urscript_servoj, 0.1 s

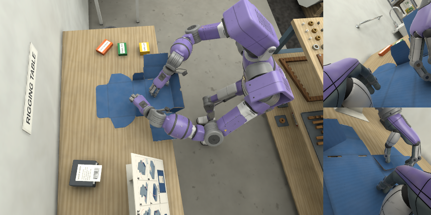R joints 68 30 -52 111 39 -76 23, 498 -28 876, 0 -1 -100, 81 59 0, 90, tips 14 -6 125, 20 99 126, 4 100 124, -13 102 122. L joints 69 23 -32 75 76 -54 -42, 634 53 897, 22 -34 -92, -50 77 -40, 46, tips 14 -16 124, 21 -78 125, 4 -78 125, -12 -78 122. Torso joints 424. Base. Camera 647 596 2108, -10 -38 -92, -99 12 6
servoj([1.1909, 0.5237, -0.9011, 1.9374, 0.6788, -1.3312, 0.3982]) # right
rq_move(16) # right
set_thumb([0.014, -0.006, 0.125]) # right
set_index([0.020, 0.099, 0.126]) # right
set_middle([0.004, 0.100, 0.124]) # right
set_ring([-0.013, 0.102, 0.122]) # right
servoj([1.2105, 0.3994, -0.5635, 1.3084, 1.3207, -0.9437, -0.7397]) # left
rq_move(132) # left
set_thumb([0.014, -0.016, 0.124]) # left
set_index([0.021, -0.078, 0.125]) # left
set_middle([0.004, -0.078, 0.125]) # left
set_ring([-0.012, -0.078, 0.122]) # left
set_torso([0.424])
set_base([0.000, 0.000, 0.0000])

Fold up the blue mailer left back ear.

servoj([1.1977, 0.5110, -0.9126, 1.9025, 0.6959, -1.3514, 0.3905]) # right
rq_move(11) # right
set_thumb([0.015, -0.006, 0.125]) # right
set_index([0.021, 0.100, 0.126]) # right
set_middle([0.004, 0.101, 0.126]) # right
set_ring([-0.013, 0.101, 0.122]) # right
servoj([1.1514, 0.4531, -0.4538, 1.3606, 1.4677, -0.9328, -0.8543]) # left
set_thumb([0.015, -0.016, 0.125]) # left
set_index([0.021, -0.077, 0.125]) # left
set_middle([0.004, -0.077, 0.125]) # left
set_base([0.000, 0.000, -0.0003])
